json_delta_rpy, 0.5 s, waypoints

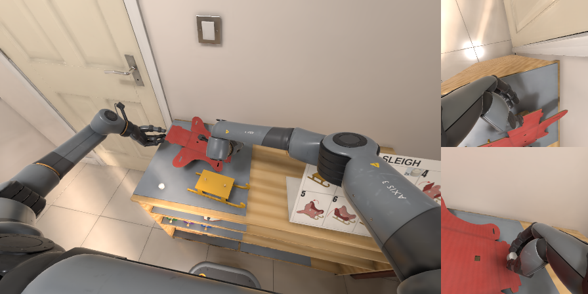R 613 58 39, 22 11 -97, 80 -59 12, 13, tips 16 32 124, 25 62 125, 6 62 125, -14 43 56. L 609 364 100, 45 -86 -23, 0 -26 96, 24, tips 17 -27 123, 25 -67 125, 6 -67 124, -13 -40 66. Base. Head 10 50. Camera 125 13 649, 63 11 -77, 17 -99 0

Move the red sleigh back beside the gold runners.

{"right": {"position": {"x": -0.4, "y": 0.1, "z": -1.0}, "rotation": {"roll": -0.1, "pitch": 0.0, "yaw": 0.0}, "grip": 0.01, "thumb": {"thumb_x": 1.6, "thumb_y": 15.3, "thumb_z": -4.8}, "index": {"index_x": 0.0, "index_y": -7.0, "index_z": -3.0}, "middle": {"middle_x": 0.0, "middle_y": -8.8, "middle_z": -4.1}, "ring": {"ring_x": 0.2, "ring_y": 0.1, "ring_z": 0.0}}, "left": {"position": {"x": 15.0, "y": -27.8, "z": -4.0}, "rotation": {"roll": 0.4, "pitch": 0.0, "yaw": 0.0}, "thumb": {"thumb_x": -0.1, "thumb_y": 0.0, "thumb_z": 0.0}, "index": {"index_x": 0.0, "index_y": 0.4, "index_z": 0.0}, "middle": {"middle_x": 0.0, "middle_y": -0.1, "middle_z": 0.0}, "ring": {"ring_x": -0.1, "ring_y": 0.1, "ring_z": -0.3}}, "head": {"pan": 0.0, "tilt": -0.1}}
